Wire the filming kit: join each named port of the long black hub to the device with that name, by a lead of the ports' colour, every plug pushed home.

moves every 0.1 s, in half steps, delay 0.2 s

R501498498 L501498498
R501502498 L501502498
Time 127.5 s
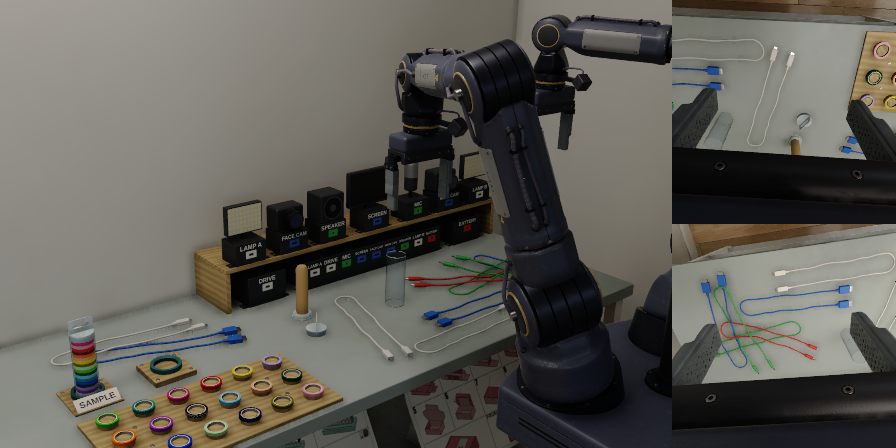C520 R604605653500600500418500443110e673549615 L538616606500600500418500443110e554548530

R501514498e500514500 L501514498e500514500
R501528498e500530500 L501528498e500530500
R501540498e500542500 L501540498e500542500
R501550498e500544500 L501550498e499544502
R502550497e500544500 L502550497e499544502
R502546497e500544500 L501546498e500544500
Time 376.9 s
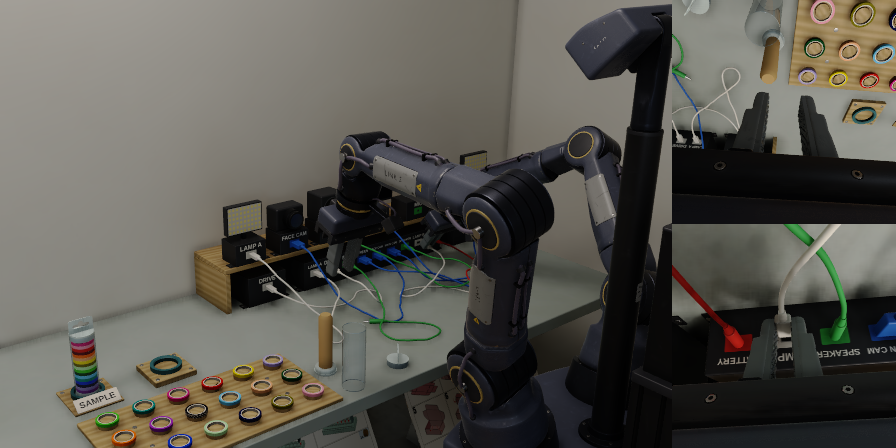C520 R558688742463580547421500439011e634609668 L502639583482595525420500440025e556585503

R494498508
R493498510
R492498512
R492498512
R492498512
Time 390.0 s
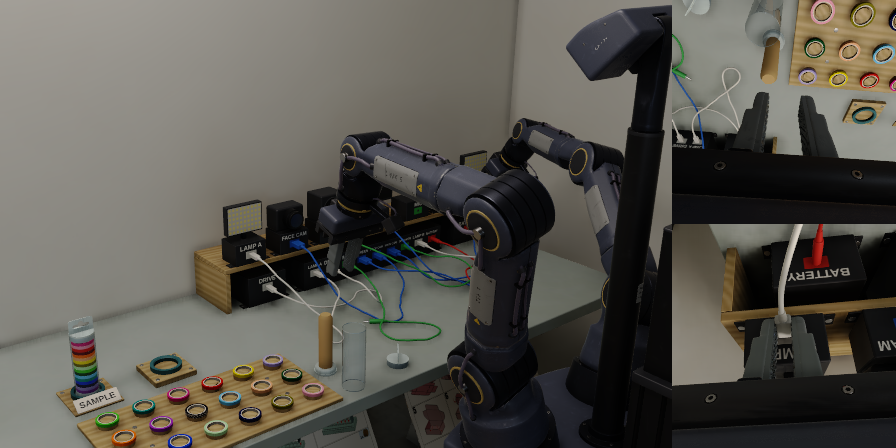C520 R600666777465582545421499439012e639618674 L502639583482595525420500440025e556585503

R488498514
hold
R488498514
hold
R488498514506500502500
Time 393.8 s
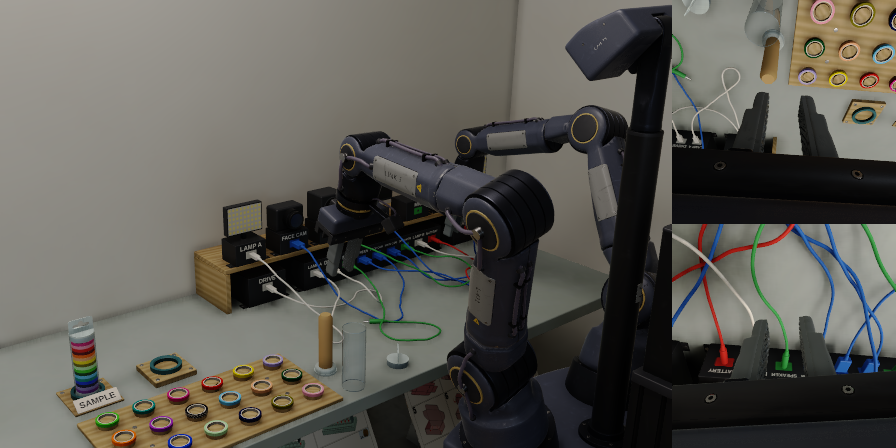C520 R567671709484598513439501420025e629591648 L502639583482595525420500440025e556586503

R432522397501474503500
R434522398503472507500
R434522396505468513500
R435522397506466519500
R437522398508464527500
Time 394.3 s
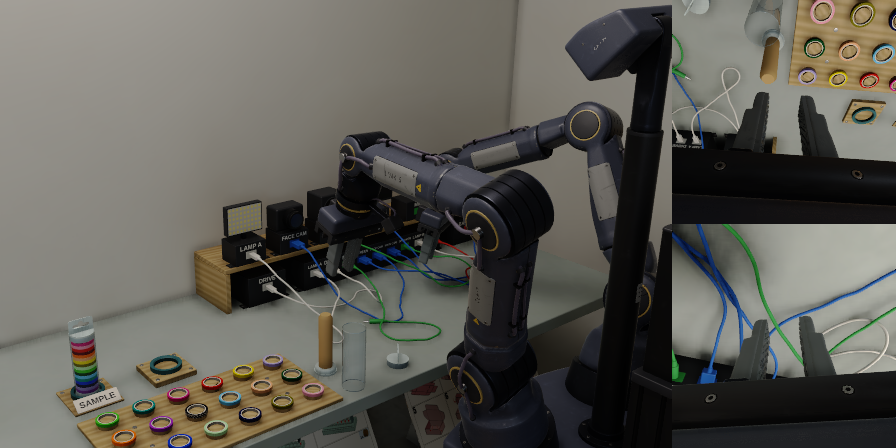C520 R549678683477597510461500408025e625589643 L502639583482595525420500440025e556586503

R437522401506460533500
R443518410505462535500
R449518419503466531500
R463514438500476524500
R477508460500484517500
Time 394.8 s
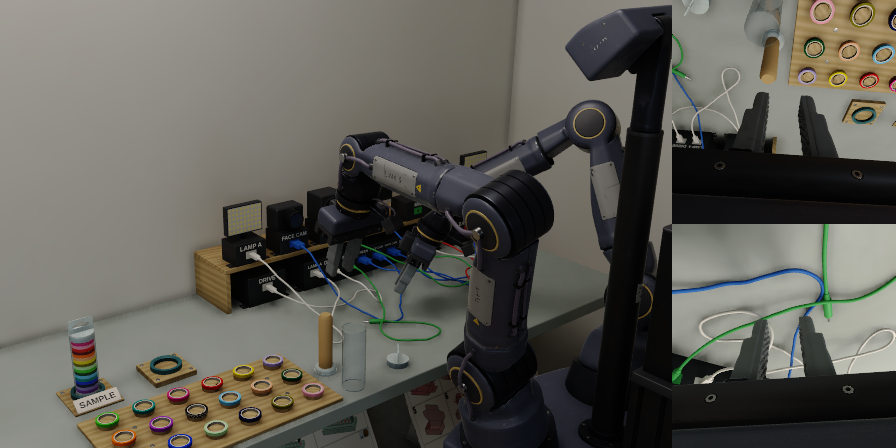C520 R532684657451587503493500400025e624590643 L502639583482595525420500440025e556585503

R491502482
hold
R501498498
hold
R500500500500500500492
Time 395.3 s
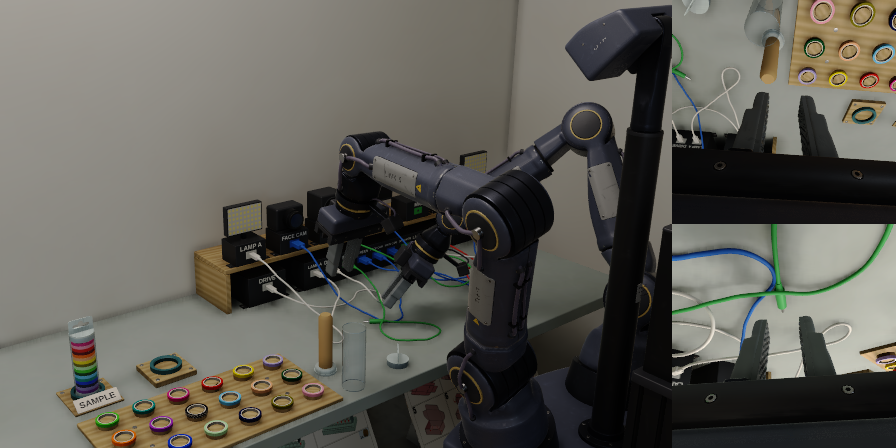C520 R527686650443582498503500400025e624591645 L502639582482595525420500440025e556586503

R493506500
R484514499500498500500
R472524498
R470530498
R478532497
R491528499
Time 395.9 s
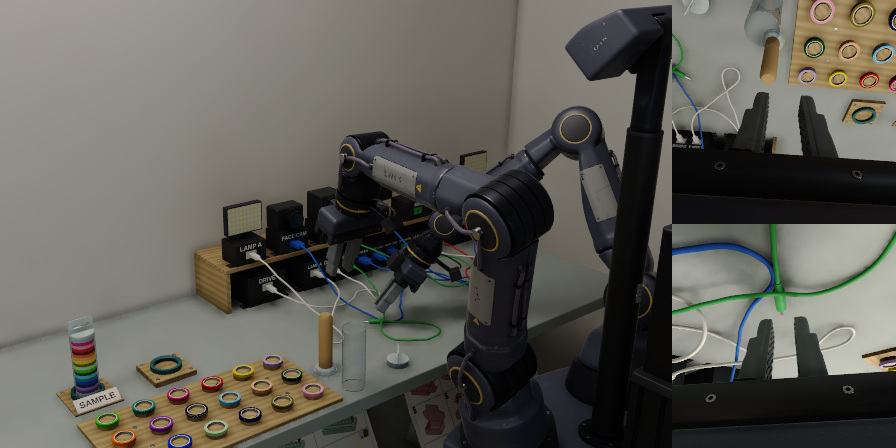C520 R522691650443582498504500400017e617594647 L502639583482595525420500440025e556586503

R498524499
R503520499499500502504
R504512501
R507504500
R509500501
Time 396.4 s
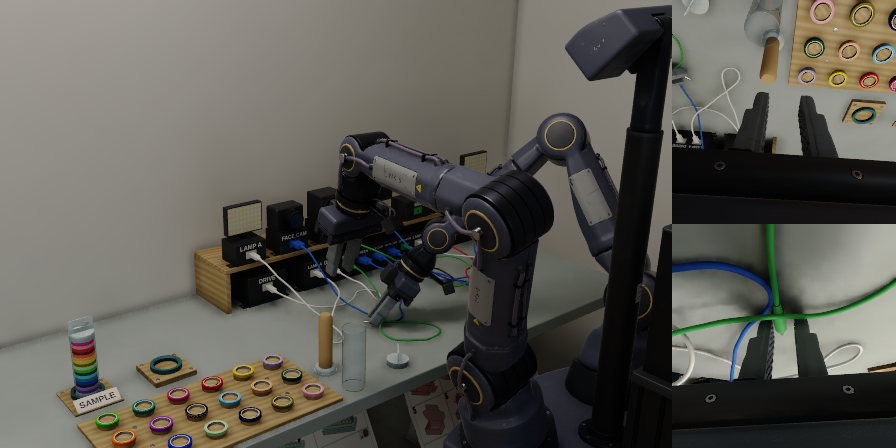C520 R521697649442582497504499400021e613597648 L502639582482595525420500440025e556586503

R512500501
hold
R507500500
hold
R503500499501500498479
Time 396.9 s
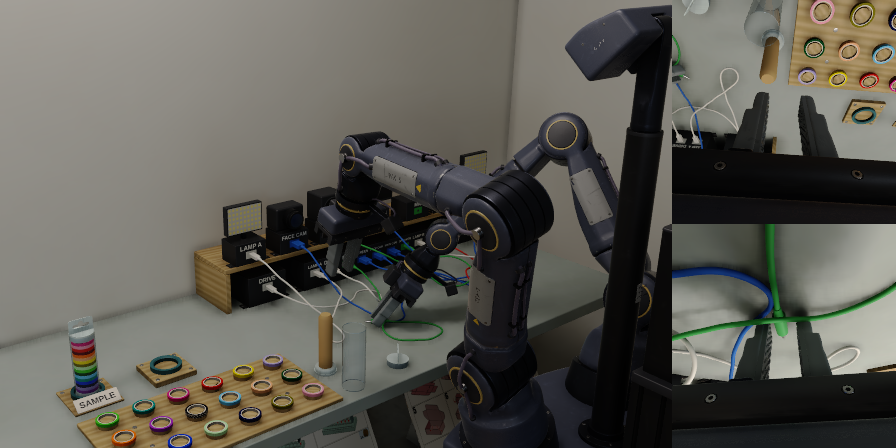C520 R522697650442581497504500400021e614597649 L502639582482595525420500440025e556586503

R503500499
hold
hold
hold
hold
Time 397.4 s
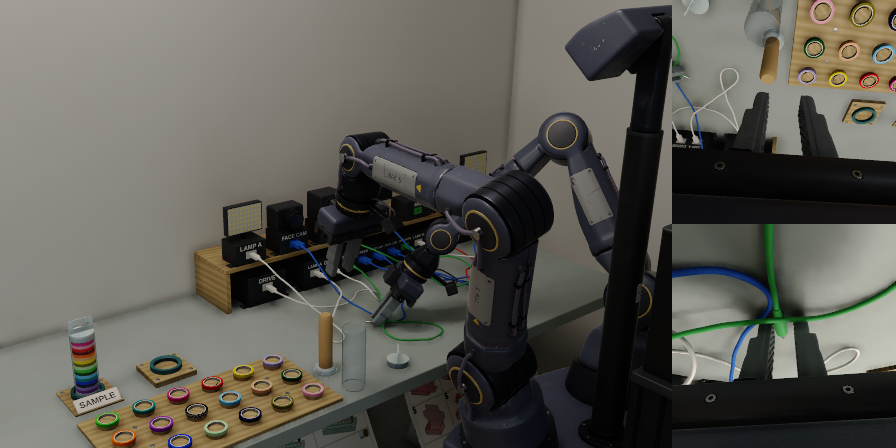C520 R522697650443582497504500400009e614596648 L502639582482595525420500440025e556586503

hold
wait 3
R503486499
R503468499
R501438498
R503416502499502502500
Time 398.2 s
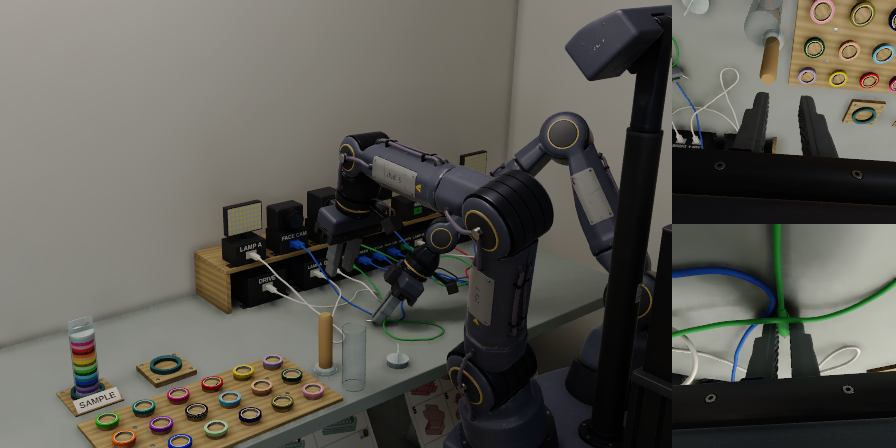C520 R523694650443582498504500400009e616595647 L502639583482595525420500440025e556586503

R517406521499508502500
R535412544500518500500
R550424564500526500500
R560434575500530500500
R566444584500532500500
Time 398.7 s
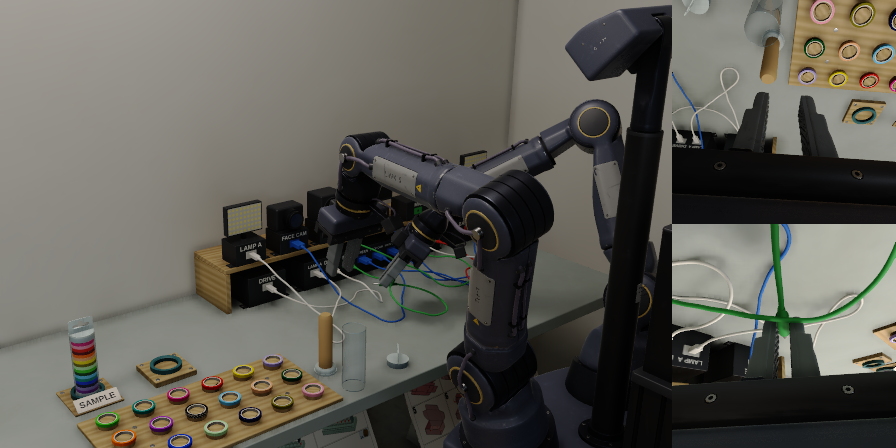C520 R529673658442582504493500400009e630588641 L502639582482595525420500440025e556586503

R566448587500534500500
R567456590500536500500
R566464594500534500500
R564476598501534498500
R565484603501534498500
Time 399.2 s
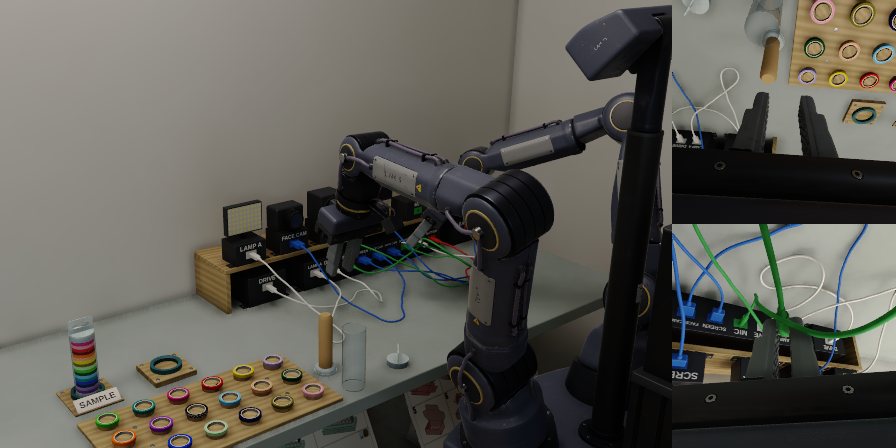C520 R545660681446582520464499407009e642584636 L502639582482595525420500440025e556585503

R561488601500534500500
R561494601500532500500
R556504605500534500500
R545516604501534498500
R529532603503532499500
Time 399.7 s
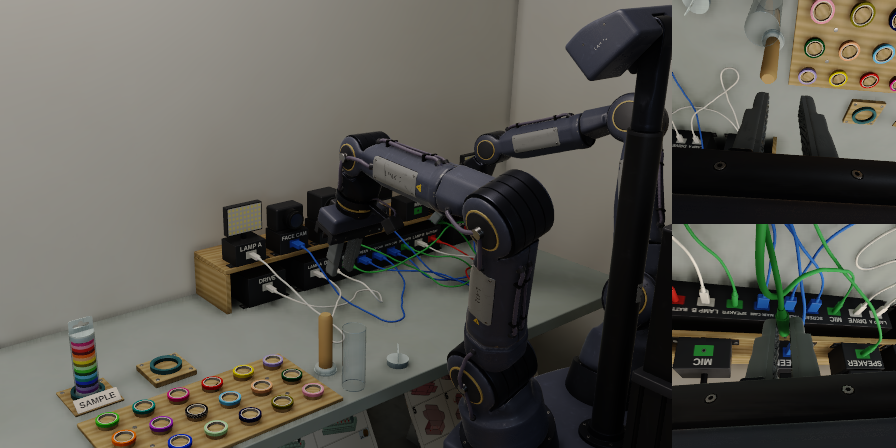C520 R561659708455582535437499422009e643585639 L502639583482595525420500440025e556586503

R511542597502530501500
R491538591500522500500
R475524578500514500500
R472510554
R479502534
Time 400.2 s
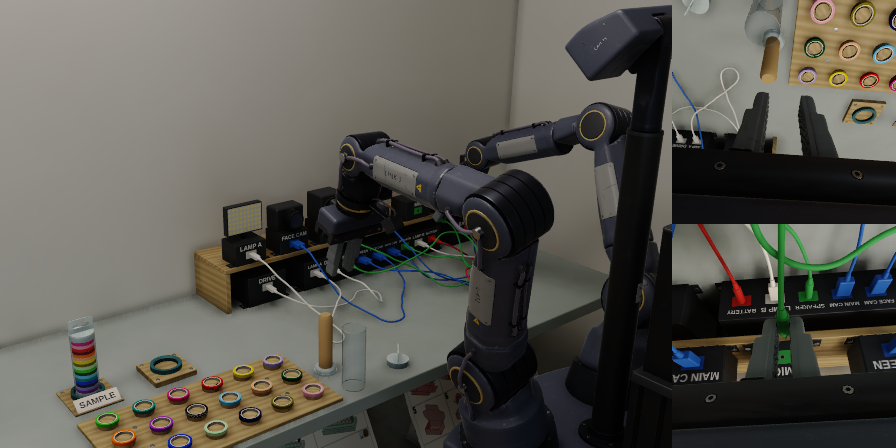C520 R562667733465582544421499438009e631593650 L502639583482595525420500440025e556586503

R490498515
hold
hold
hold
R498498499
R496496502499500497500
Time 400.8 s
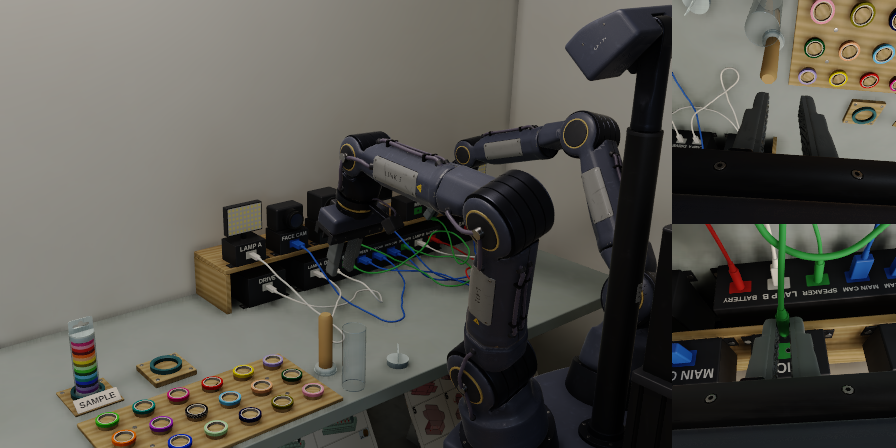C520 R559668738465582545421499439009e628596654 L502639583482595525420500440025e556586502

R495494504
R495492504497500498500
R497492505497500498500
R495492507497500498500
R494494505
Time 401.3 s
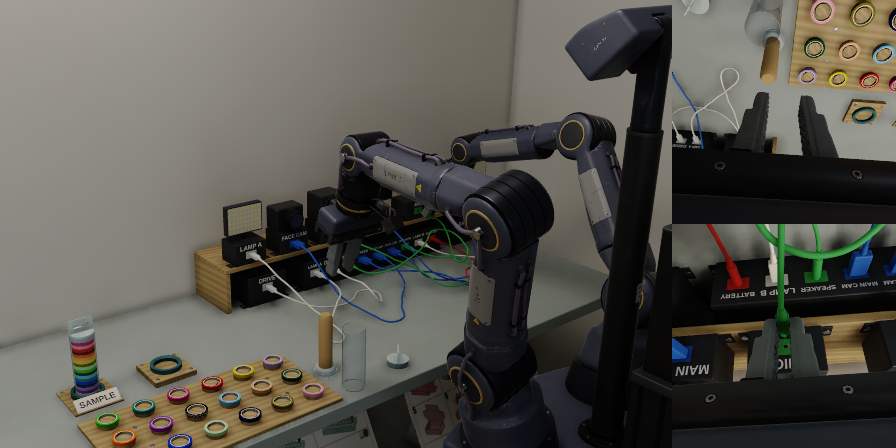C520 R558667739467584543421500439009e626598655 L502639583482595525420500440025e556586503

R494496505499500497500
R494496508
R494498508500500500500
R494498508
R495498507
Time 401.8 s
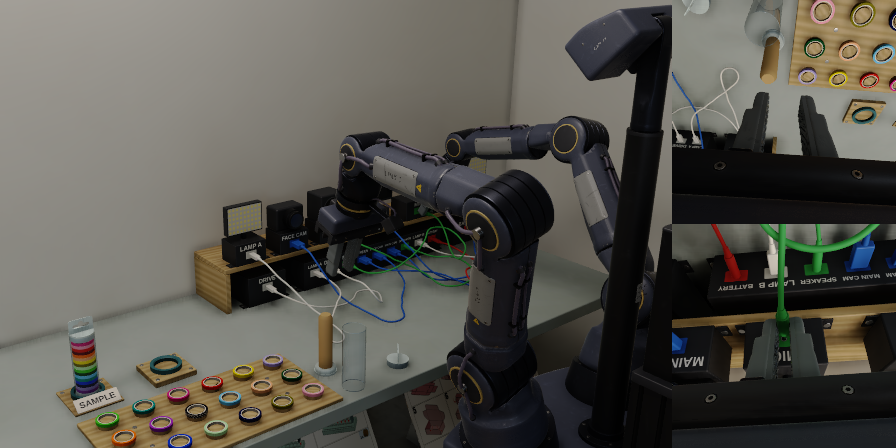C520 R556666741468585542421501439009e623600656 L502639583482595525420500440025e556586503

R493498507
R492498509
R490498510
R490498510
R489498512
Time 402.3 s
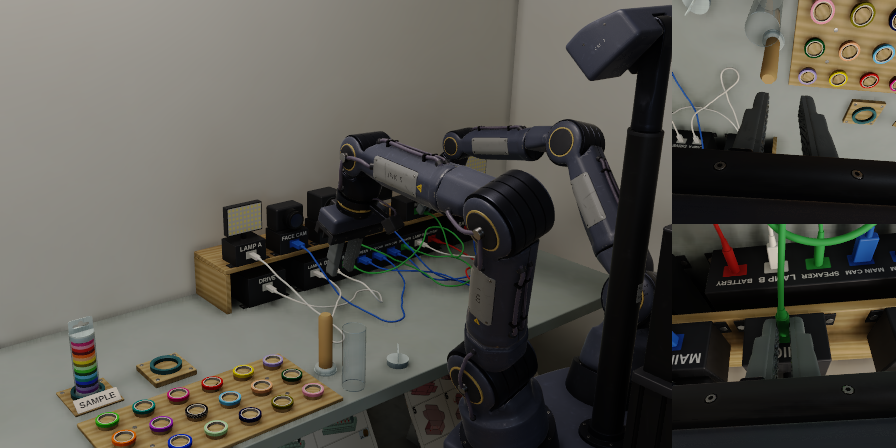C520 R555666743468585542421500439009e621602658 L502639582482595525420500440025e556585503

R487498515
R486498517
hold
hold
hold
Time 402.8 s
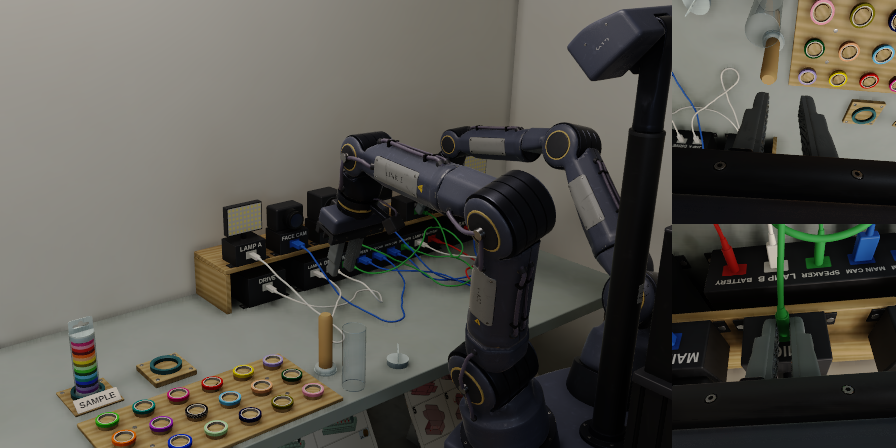C520 R555666744469586541421500439009e620603659 L502639582482595525420500440025e556586503

R488496514
R484496516
hold
hold
R485496519
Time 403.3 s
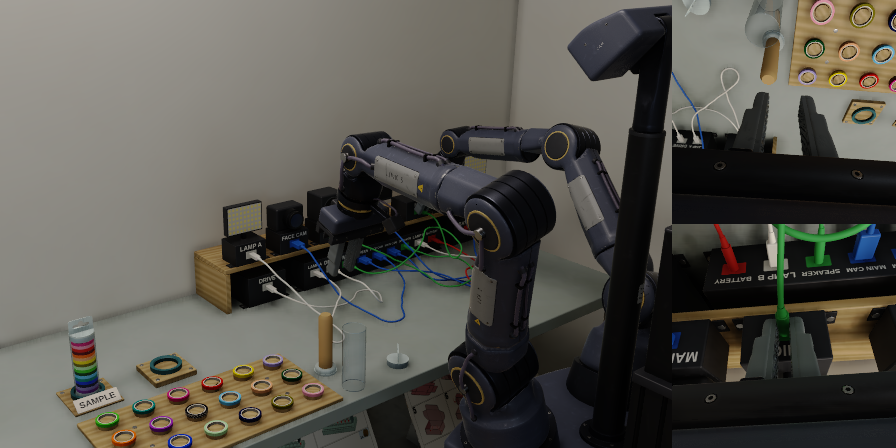C520 R555666744469586540421500439009e620604659 L503639582482595525420500440025e556586503

hold
R484496520
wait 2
R488498514
R493498507
R497498501
R501496496
R502496494
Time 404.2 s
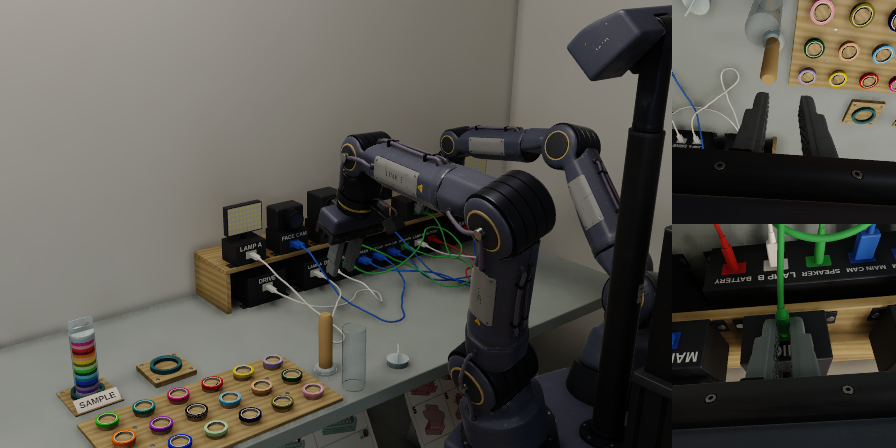C520 R555666744469586541421500439009e621603659 L502639582482595525420500440025e556585503

hold
hold
hold
hold
R502496494
hold
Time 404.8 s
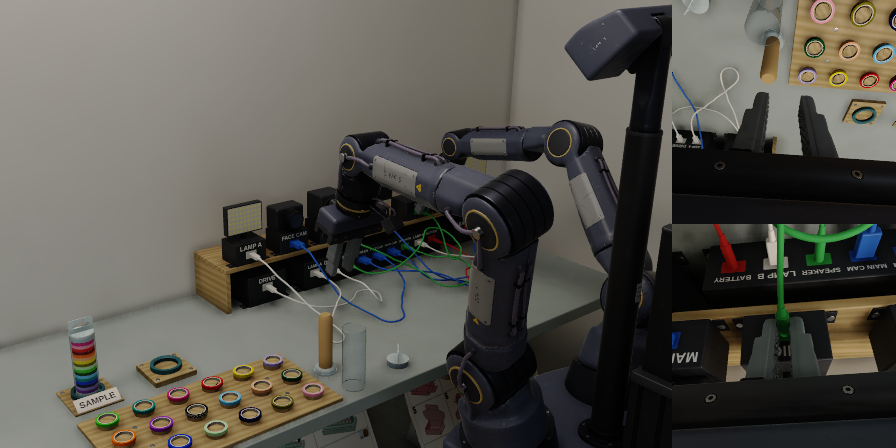C520 R555666744468584543421501439009e621602658 L502639583482595525420500440025e556586502

hold
R501498498500500500500
hold
hold
hold
R502498497500500500513
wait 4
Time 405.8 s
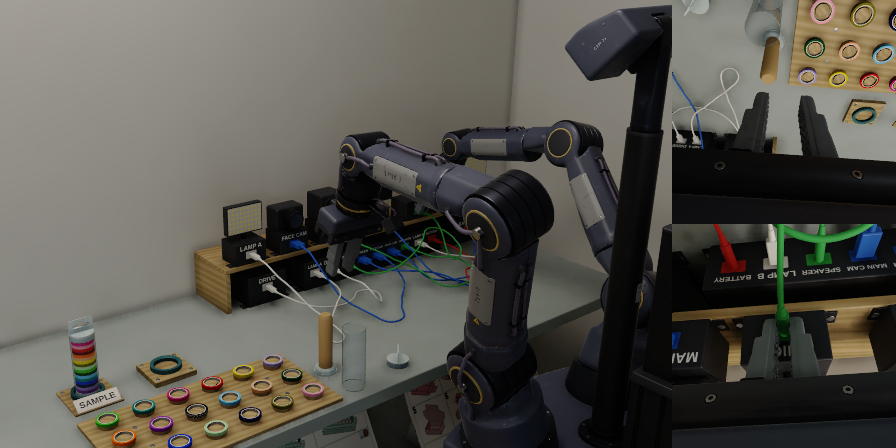C520 R555666744468584543421501439009e621602658 L502639583482595525420500440025e556586502

hold
R502498497502500501500
R507498490504500505500
R510496485505500506500
hold
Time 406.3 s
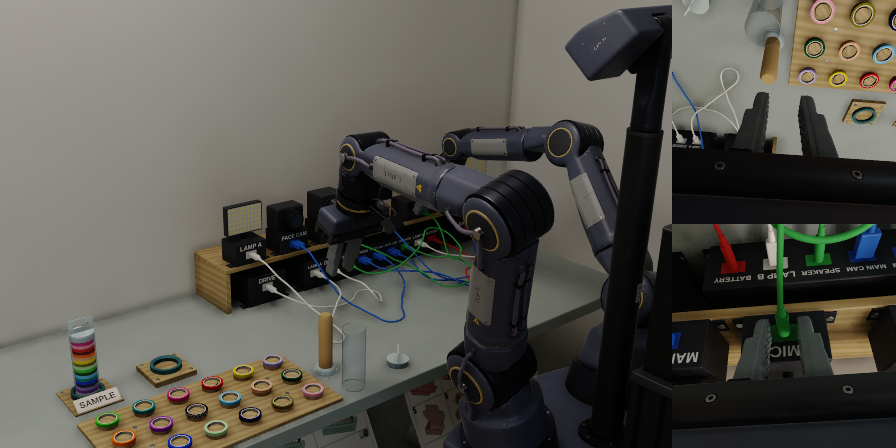C520 R555666743467584543421501439022e623600657 L502639583482595525420500440025e556586502

hold
R501500498
hold
R501498498500498500478
R499500502
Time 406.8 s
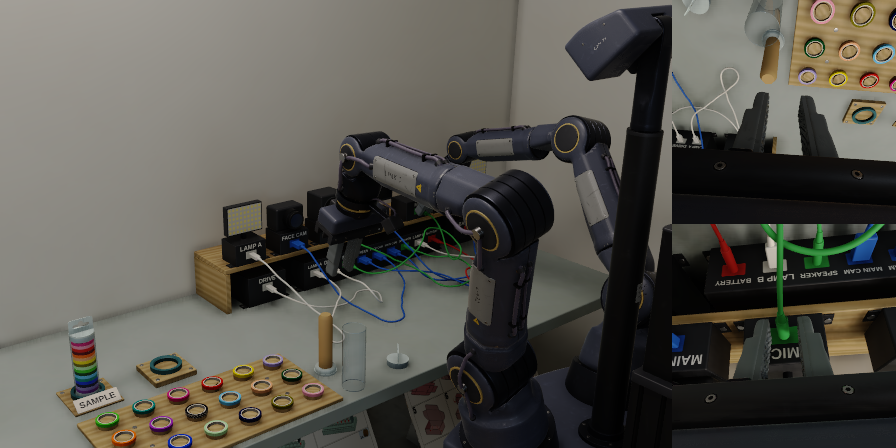C520 R556666742465582545421500439022e624599656 L502639583482595525420500440025e556586503

R501502503
hold
hold
hold
hold
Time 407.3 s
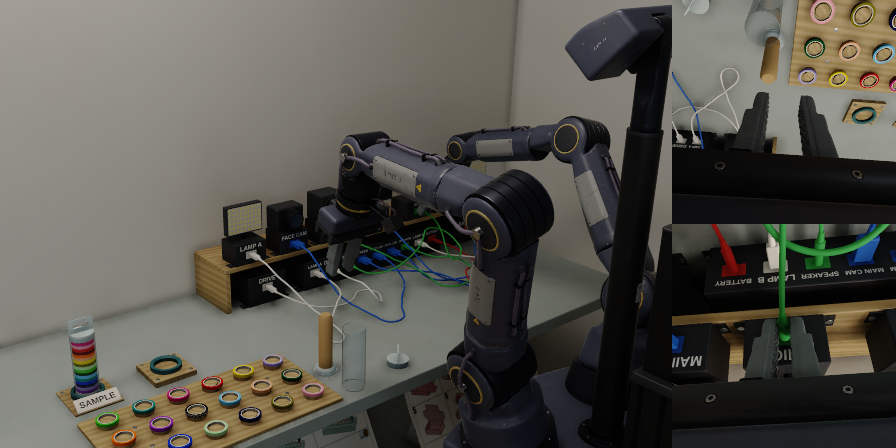C520 R556667742465582545421500438009e624599657 L502639583482595525420500440025e556586503

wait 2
R499498502
R498498503
R495498507502500501500
R494498508
hold
R494498508
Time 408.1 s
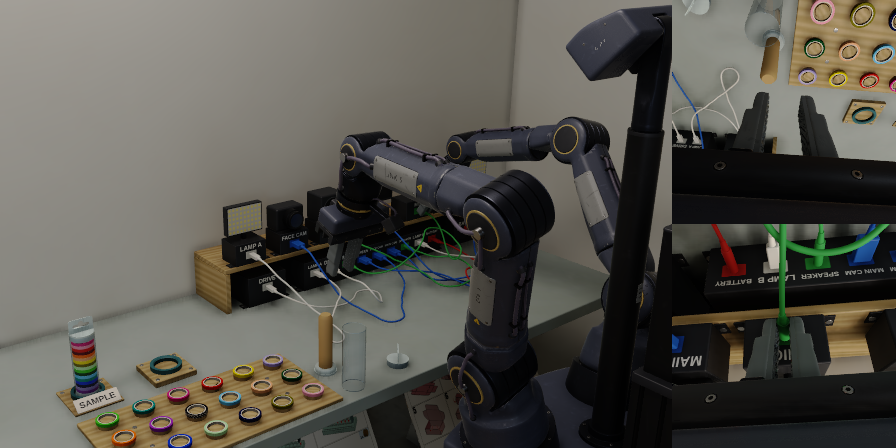C520 R556666742465583544421500438009e624600657 L502639582482595525420500440025e556585503

hold
hold
R492498512
R491498513
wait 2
R489498512
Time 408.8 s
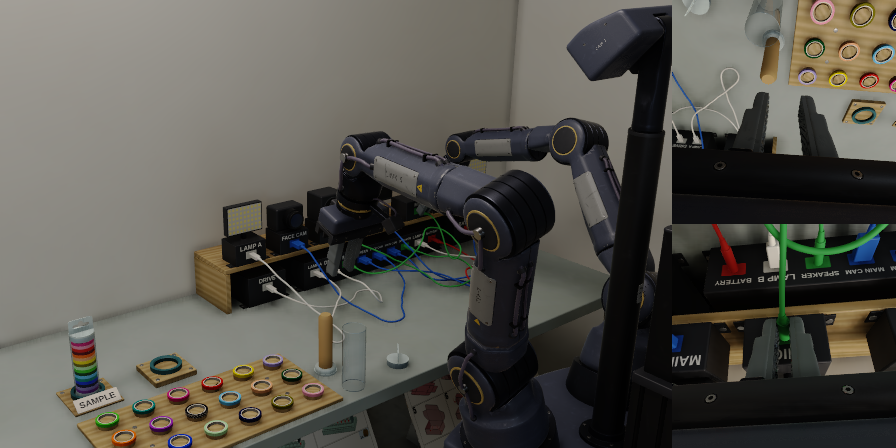C520 R555666743466583544421500438009e623601657 L502639582482595525420500440025e556585503

R488498514
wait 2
R493498510
R497498505
R500498500
R502498497
hold
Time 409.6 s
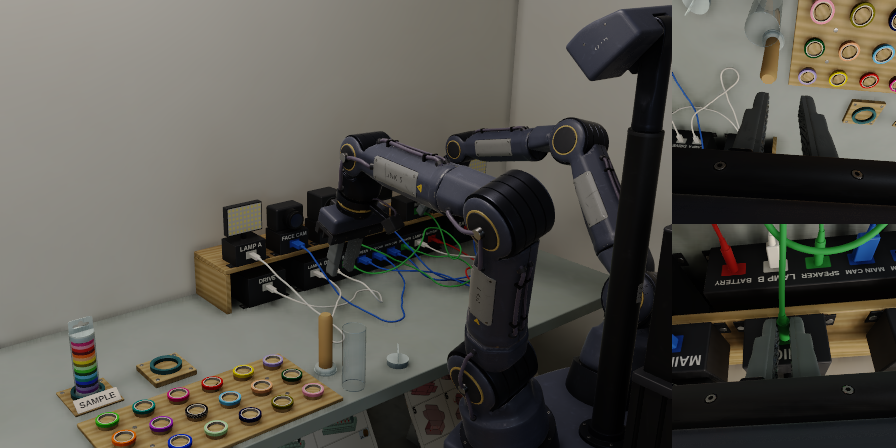C520 R555667743465582545421500438009e624600657 L502639583482595525420500440025e556586503

hold
hold
hold
R502498497500500500513
hold
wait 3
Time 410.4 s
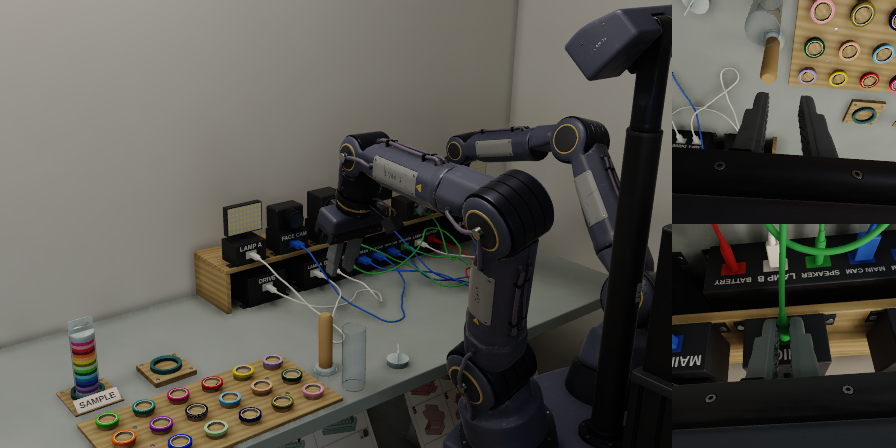C520 R555667743465582545421500439011e624600657 L502639583482595525420500440025e556586502

R501498498
R502498497 L503500499500500500540
R507488490 L504510501498500499540
R515478481 L508522503495500497540
R526464467 L513542509492500494540
R533454452 L520558514488500492530
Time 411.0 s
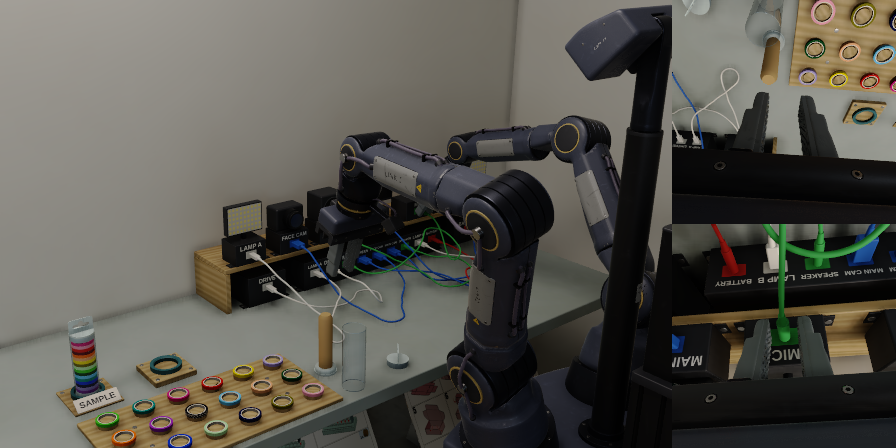C520 R556665741465582545421500438022e626598655 L503641583482596524420500440037e555585503

R540450435497500498500 L521566515487498491500
R543452420493500495500 L521566515485498490500
R544460409490500493500 L516550511490500493500
R545466400488500492500 L512534508495500494500
R547470394488500492500
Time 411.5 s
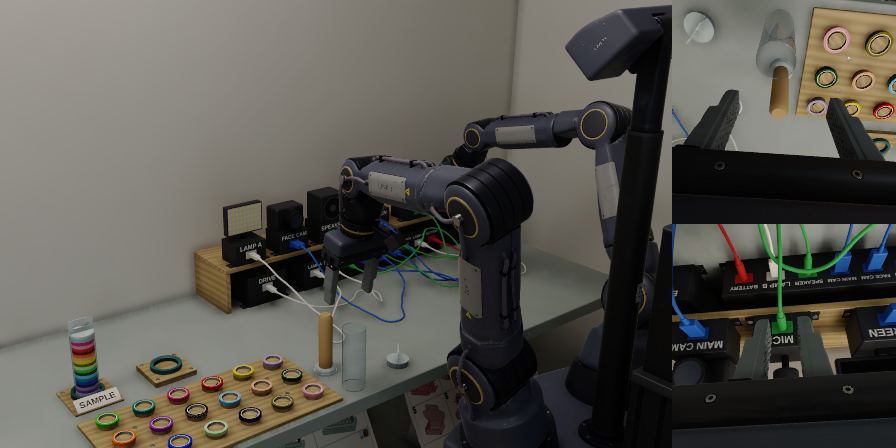C520 R566654726466584543421500439022e637587642 L507656587490599513421500439074e548583511

R545470393488502492500 L503504499498500499500
R546470391488502489500
R545470393488500489500
R545470393487500491500
R544470394487500491500
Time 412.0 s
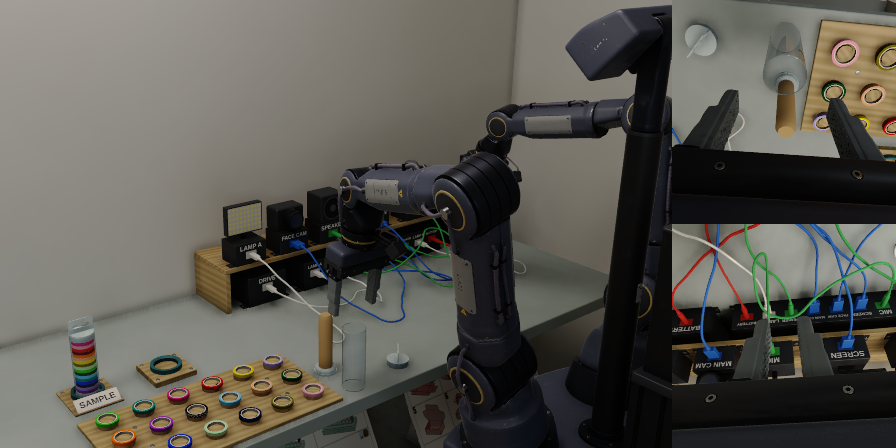C520 R577646699473590535421500439022e653581627 L508659587492599511421500439074e547582513

R541474402487500491500
R536478416491500492500
R527482436492500494500
R517488458493500495500
R506494480
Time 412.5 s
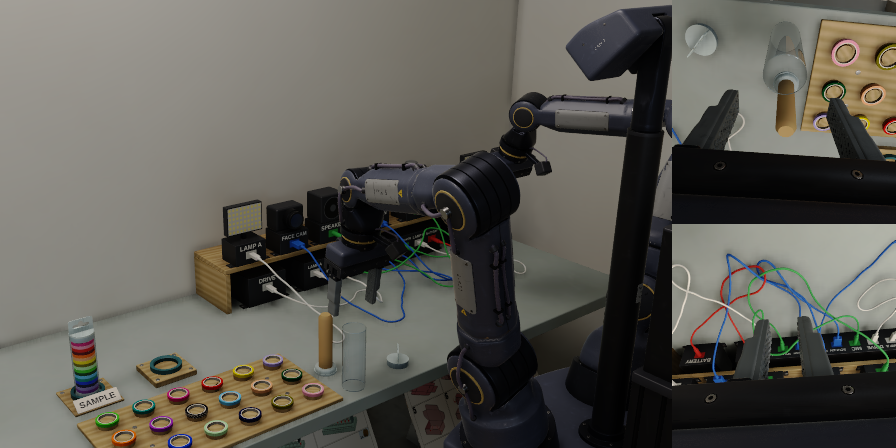C520 R587640674480594527421500439022e667582618 L508659587492599511421500439074e547582513

hold
R501498498
hold
hold
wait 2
R502500501
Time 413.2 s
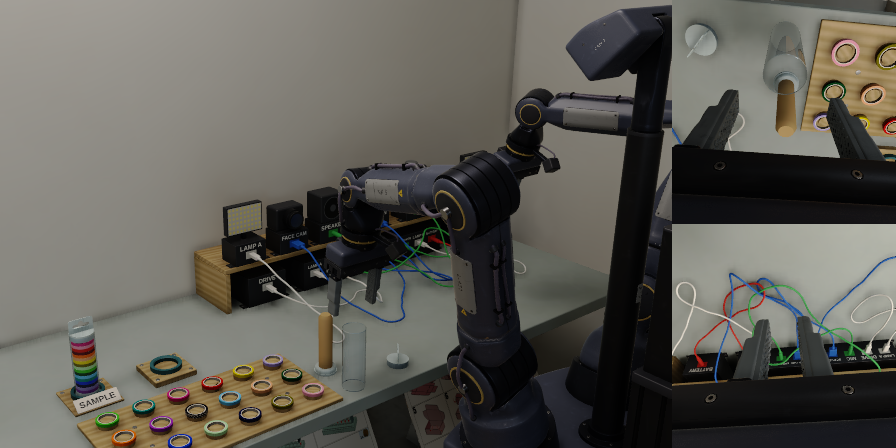C520 R589639670481595524421500439022e668582618 L508659587492599511421500439074e547582513

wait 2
R501498498
hold
L501504498
L501516498
L501534498
L501550498
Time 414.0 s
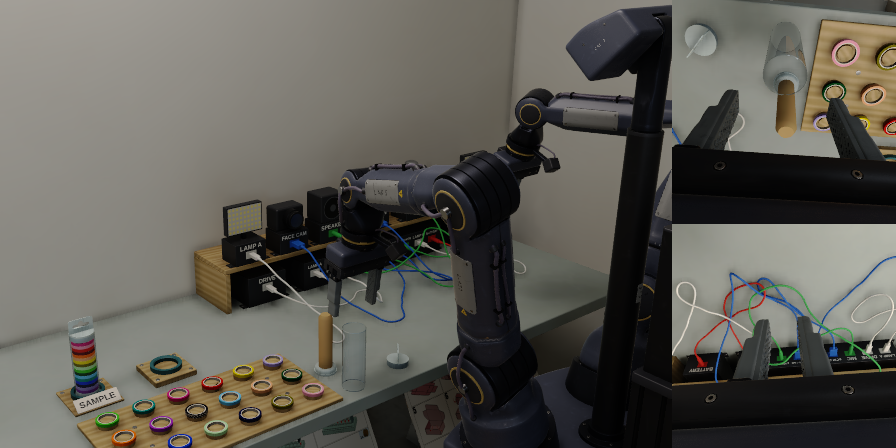C520 R589639671481595524421500439022e668582618 L508660587492599511421500439074e547582513

L501558498
L503558499502500501500
L503552499502500501497
L500540500
L500526500500500500496
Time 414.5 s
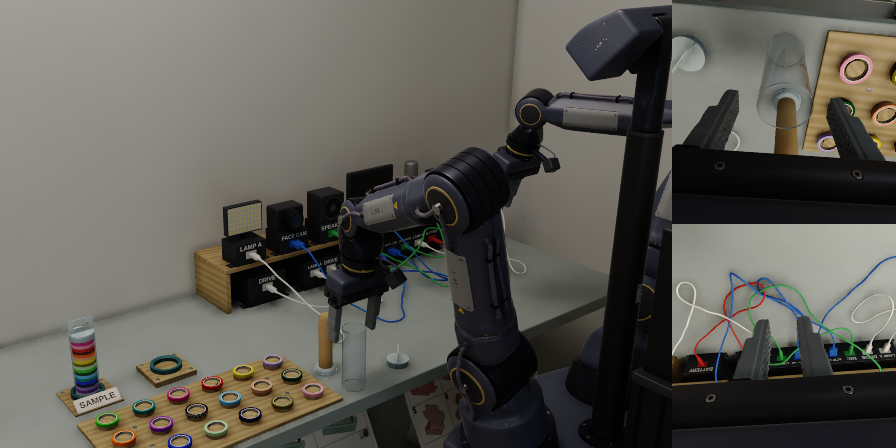C520 R589639671481595524421500439022e668582618 L508674587491599511421500439074e544582518

hold
L501500498500500500497
hold
L501498498500500500497
hold
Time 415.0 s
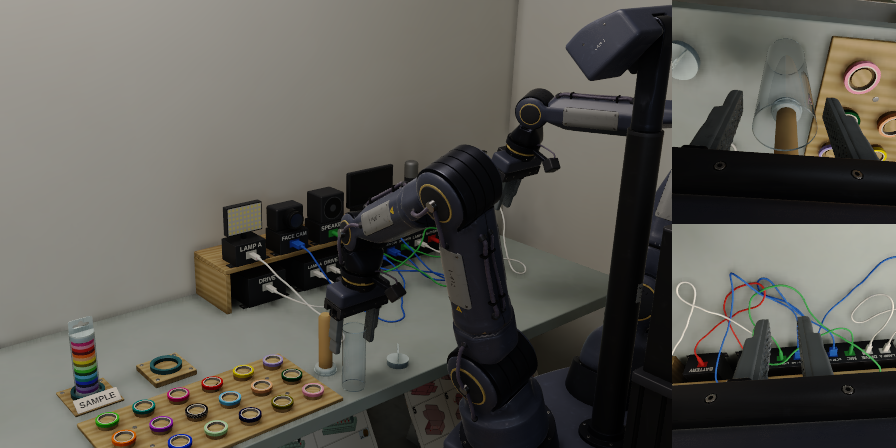C520 R589639671481595524421500439022e668582618 L508678587491599511421500439067e542582519

L501498498500500500497
hold
L501498498500500500497
hold
L503500499500500500497
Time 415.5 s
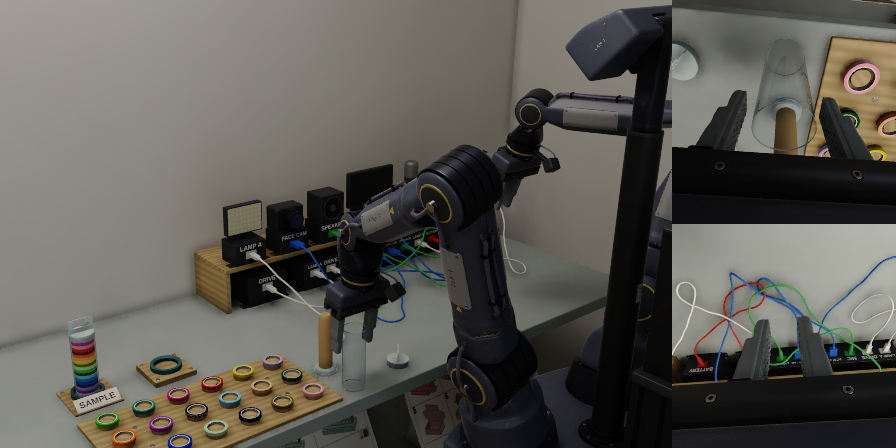C520 R589639671481595524421500439022e668582618 L508678587492599511421500439058e542582519

hold
L500500500502500501497
hold
L501498498500500500497
hold
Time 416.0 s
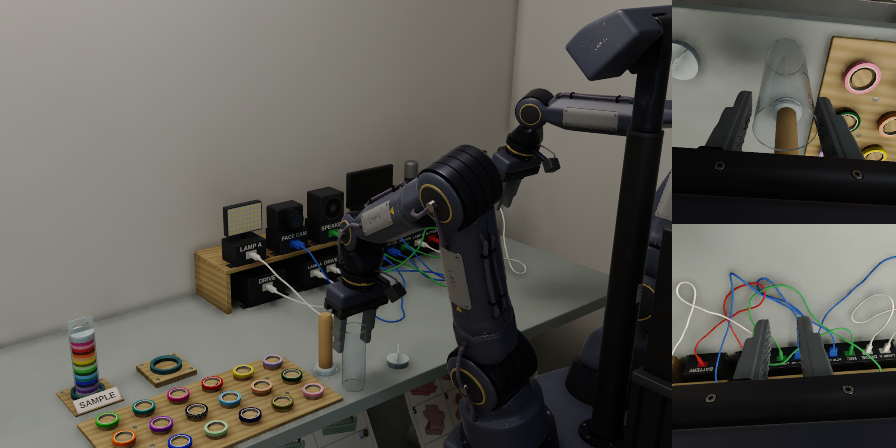C520 R589639671481595524421500439022e668582618 L508678588491599512421500439052e542582519

L501498498500500500497
hold
L501500498500500500497
hold
L501500498500500500497
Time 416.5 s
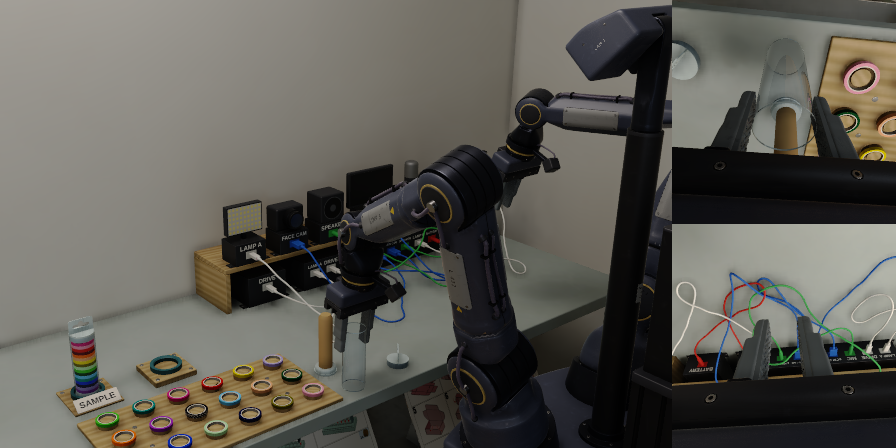C520 R589639671481595524421500439022e668582618 L508678587491599511421500439044e542582519

hold
hold
L501498498500500500496
L501498498500500500509
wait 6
L500484500
L502466501
L503444502
L506430509
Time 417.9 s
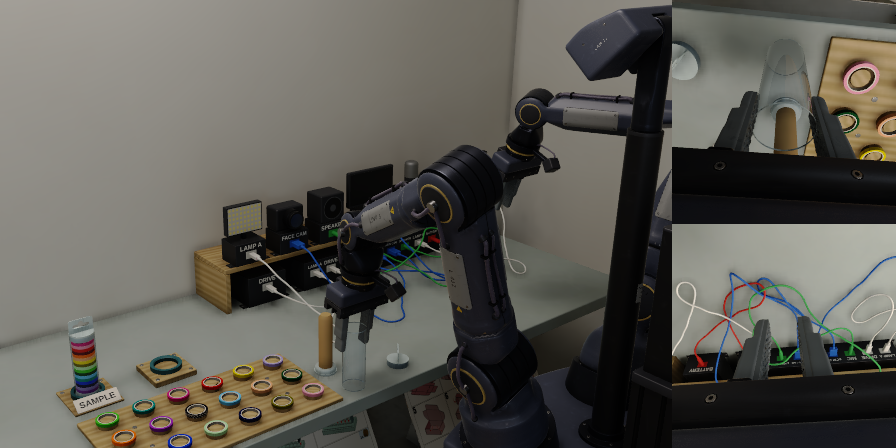C520 R589639671481595524421500439022e668582618 L508676587491599511421500439043e544582518

L514426529
L526434554
L538456582
L544480601
L549496609
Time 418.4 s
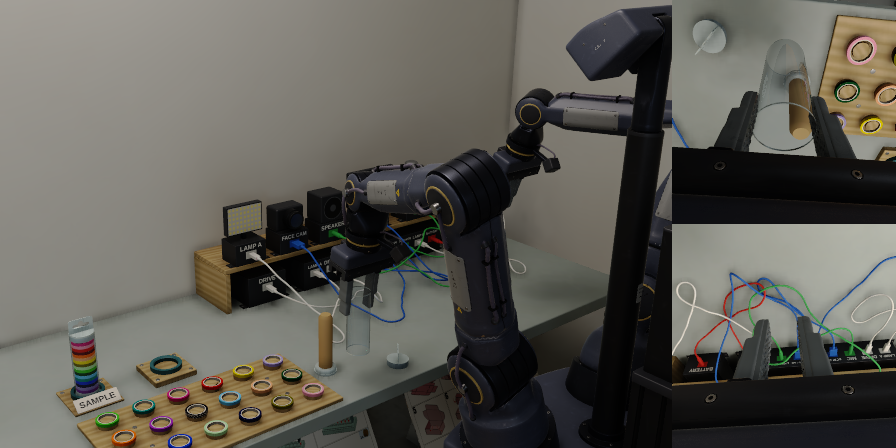C520 R589639671481595524420500439022e668582618 L512659596491599511421500439043e541582520

L550498610
L551498609
L551498609
L550500610
L549500609
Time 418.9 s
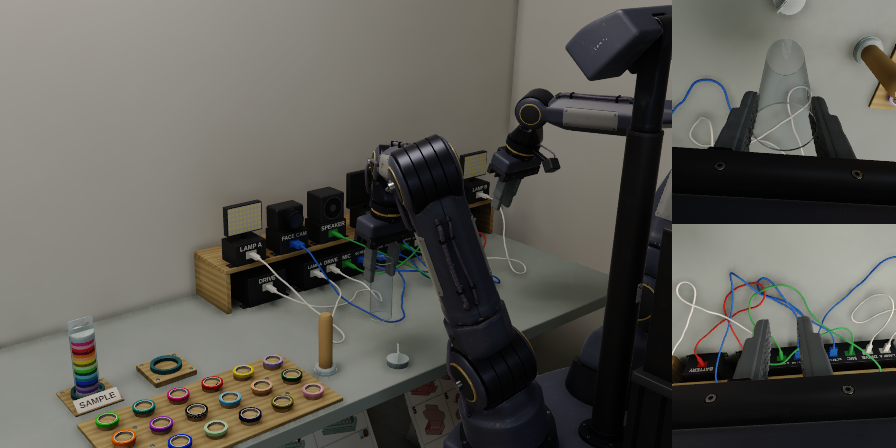C520 R589639671481595524421500439022e668582618 L525658625491599510421500439043e531583545

L550498607
L550498610
L550498610
L548502606
L542518597
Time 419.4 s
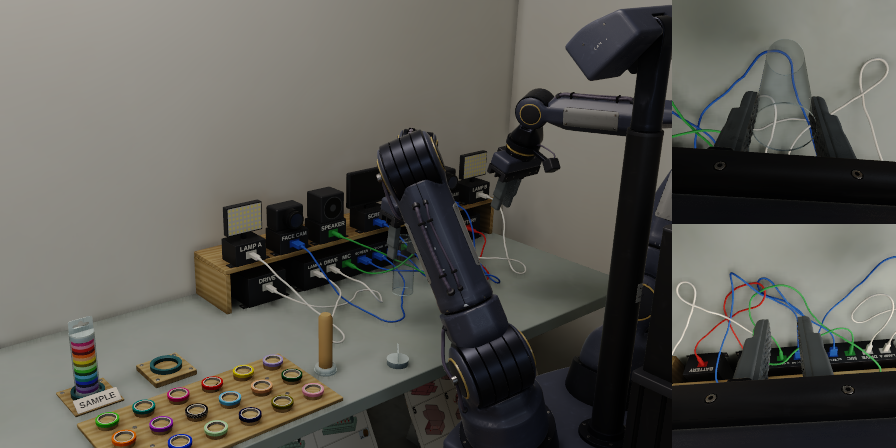C520 R589639671481595524420500439022e668582618 L538658654491599510421500439043e532590574

L535540583
L520560552
L505570525
L495560507
L496544499
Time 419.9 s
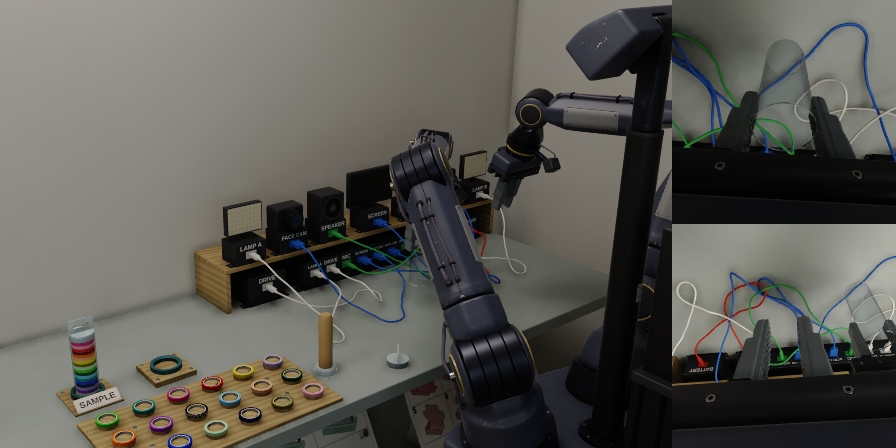C520 R589639671481595524421500439022e668582618 L546667675491599511421499439043e537600593

L497528498
L495520497
L491510499
L487504498
L488502499
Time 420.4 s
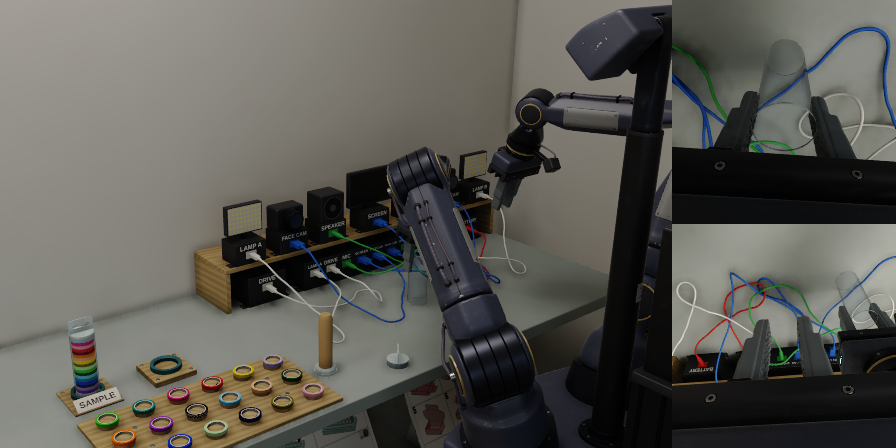C520 R589639671481595524421500439022e668582618 L545677676491599511421500439043e536601594

L494504498
hold
L499500497
hold
hold
